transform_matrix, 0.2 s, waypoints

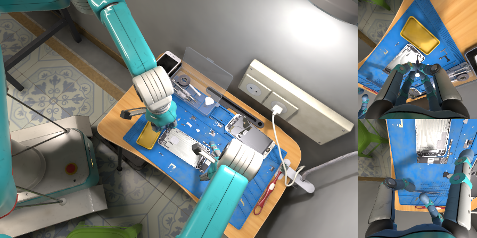R 640 -271 80, 0 0 -100, 99 -14 0, 16, tips 0 -15 111, 93 0 111, 0 14 111, -95 0 110. L 542 -83 92, 10 -6 -99, -63 77 -11, 4, tips 0 8 123, 9 0 123, 0 -9 123, -10 0 123. Base. Camera 474 -329 785, 15 33 -93, 95 -30 5
right matrix: 0.142 0.990 -0.003 0.640 0.990 -0.142 0.003 -0.271 0.003 -0.003 -1.000 0.080; gripper: 0.016; thumb: 0.000 -0.015 0.111; index: 0.093 0.000 0.111; middle: 0.000 0.014 0.111; ring: -0.095 0.000 0.110
left matrix: -0.771 -0.630 0.098 0.542 -0.636 0.769 -0.057 -0.083 -0.039 -0.107 -0.994 0.092; gripper: 0.004; thumb: 0.000 0.008 0.123; index: 0.009 0.000 0.123; middle: 0.000 -0.009 0.123; ring: -0.010 0.000 0.123
base: 0.000 0.000 0.000

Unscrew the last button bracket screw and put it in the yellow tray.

right index: 0.096 0.000 0.108; middle: 0.000 0.015 0.111; ring: -0.096 0.000 0.108
left matrix: -0.771 -0.630 0.098 0.542 -0.636 0.769 -0.057 -0.083 -0.039 -0.106 -0.994 0.092; gripper: 0.000; thumb: 0.000 0.000 0.119; index: -0.004 0.003 0.116; middle: 0.000 0.003 0.117; ring: 0.003 0.003 0.116
